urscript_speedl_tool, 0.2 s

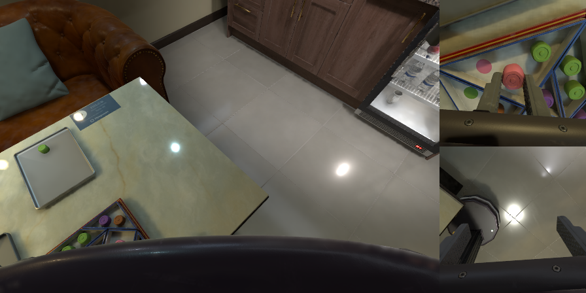R 427 211 347, 0 100 0, 100 0 3, 110. L -389 612 -27, 0 100 0, -36 -1 93, 27. Base. Camera 695, 0 86 52, 100 0 0

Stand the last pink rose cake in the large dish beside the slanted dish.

speedl(in_tool([0.001, -0.002, 0.000, 0.00, 0.00, 0.00]), a=5) # right
rq_move(0) # right
speedl(in_tool([0.000, 0.000, 0.000, 0.00, 0.00, 0.00]), a=5) # left
rq_move(193) # left
set_base([-0.002, -0.004, 0.00])
